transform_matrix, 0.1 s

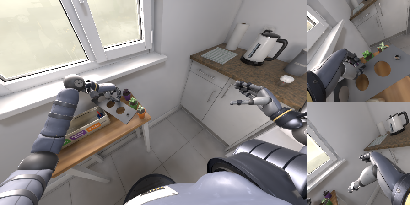R 307 -465 295, 78 56 -26, 61 -76 20, 96, tips 15 -12 123, 21 106 124, 4 106 125, -13 107 122, -28 104 102. L 597 40 147, 0 -14 -99, -50 86 -12, 7, tips 17 -38 123, 21 -61 124, 4 -59 122, -10 -40 66, -21 -39 60. Base. Camera 124 -27 590, 63 -23 -75, -34 -94 0
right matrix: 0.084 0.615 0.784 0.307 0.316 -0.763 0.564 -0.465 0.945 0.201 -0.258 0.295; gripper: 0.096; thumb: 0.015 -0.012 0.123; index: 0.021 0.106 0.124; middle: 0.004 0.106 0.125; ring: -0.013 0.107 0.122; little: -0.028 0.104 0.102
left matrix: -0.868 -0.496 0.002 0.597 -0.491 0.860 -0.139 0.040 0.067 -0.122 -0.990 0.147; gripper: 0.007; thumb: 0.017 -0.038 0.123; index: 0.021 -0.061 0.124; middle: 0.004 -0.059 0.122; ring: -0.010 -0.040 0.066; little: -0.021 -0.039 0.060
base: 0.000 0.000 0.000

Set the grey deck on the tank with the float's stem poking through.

right matrix: 0.084 0.614 0.785 0.307 0.316 -0.763 0.564 -0.465 0.945 0.201 -0.258 0.295
left matrix: -0.775 -0.632 0.026 0.590 -0.629 0.766 -0.136 0.062 0.065 -0.122 -0.990 0.166; gripper: 0.000; thumb: 0.018 -0.055 0.116; index: 0.021 -0.052 0.121; middle: 0.004 -0.052 0.119; ring: -0.010 -0.040 0.067; little: -0.022 -0.039 0.060
